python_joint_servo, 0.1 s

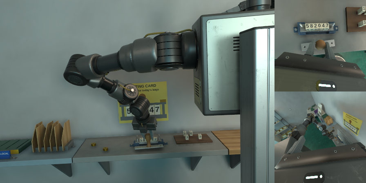R joints 143 37 -108 138 -1 -2 -37, 321 37 588, 7 95 -29, 98 -13 -18, 110. L joints 80 71 -121 128 -24 -43 -70, 433 371 73, 52 -10 -85, -18 -98 0, 31. Torso joints 837. Base. Camera -656 280 451, 98 12 -13, 11 -99 -7
right.servo_j([2.493, 0.641, -1.877, 2.409, -0.025, -0.030, -0.653])
right.gripper.move(0.110)
left.servo_j([1.396, 1.246, -2.105, 2.238, -0.426, -0.748, -1.221])
left.gripper.move(0.031)
torso.move(0.837)
base.move(0.000, 0.000, 0.000)

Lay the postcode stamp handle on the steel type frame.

right.servo_j([2.493, 0.641, -1.877, 2.410, -0.025, -0.030, -0.653])
left.servo_j([1.497, 1.271, -2.077, 2.304, -0.597, -0.729, -1.094])
left.gripper.move(0.022)
